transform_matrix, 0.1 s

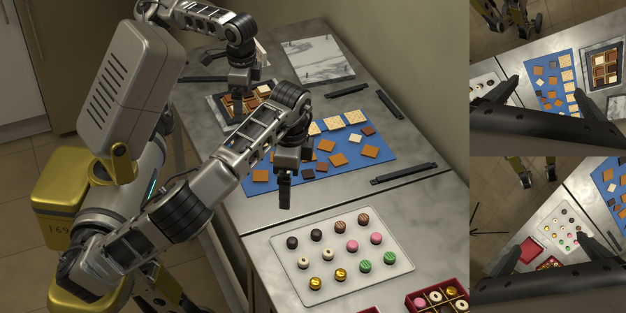R 405 19 313, 0 0 -100, 0 100 0, 110. L 247 354 231, 0 0 -100, 0 100 0, 110. Base. Camera 531 -964 1329, -17 70 -69, 98 19 -4
right matrix: -1.000 0.001 -0.002 0.405 0.001 1.000 0.003 0.019 0.002 0.003 -1.000 0.313; gripper: 0.110
left matrix: -1.000 -0.001 -0.004 0.247 -0.001 1.000 0.002 0.354 0.004 0.002 -1.000 0.231; gripper: 0.110
base: 0.000 0.000 0.000

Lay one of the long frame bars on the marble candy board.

right matrix: -1.000 0.000 0.000 0.403 0.000 1.000 0.000 0.020 0.000 0.000 -1.000 0.314
left matrix: -1.000 -0.001 0.000 0.244 -0.001 1.000 0.000 0.355 0.000 0.000 -1.000 0.231
base: -0.001 0.000 -0.019
